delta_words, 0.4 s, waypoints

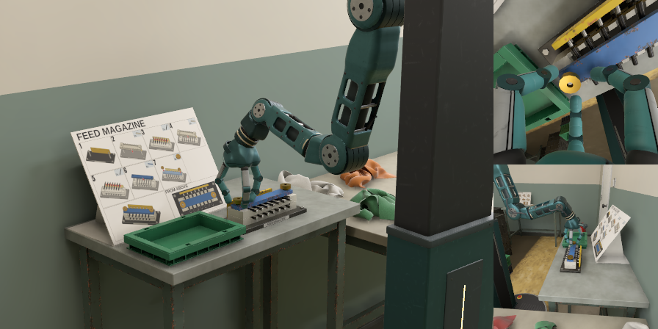R -16 629 1947, 0 100 0, 95 0 -31, 48, tips 0 -35 153, 27 16 152, -27 15 152. Base. Camera 707, 0 27 96, 100 0 0

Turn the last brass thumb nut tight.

R left 7 up 1 away 1 tipaway 0 close 2t500504499i499500500m500500500 B500500500
